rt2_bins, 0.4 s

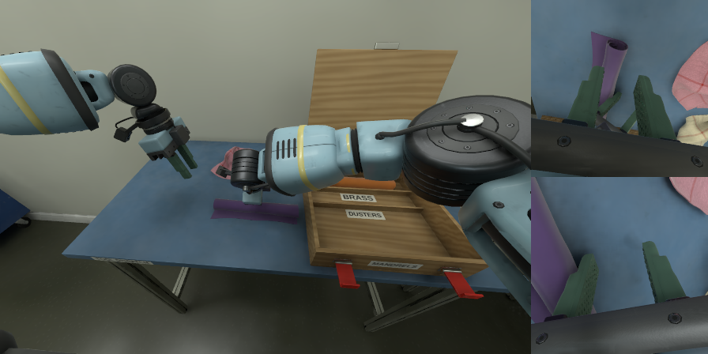R 599 66 32, 51 -1 -86, 86 0 51, 44. L 552 241 153, 0 -26 -97, 100 0 0, 30. Base. Head 5 42. Camera 207 7 451, 74 6 -67, 9 -100 0

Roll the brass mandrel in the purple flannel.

0 112 128 136 128 128 128 153 128 128 128 128 128 128 185 128 128 128 128 128
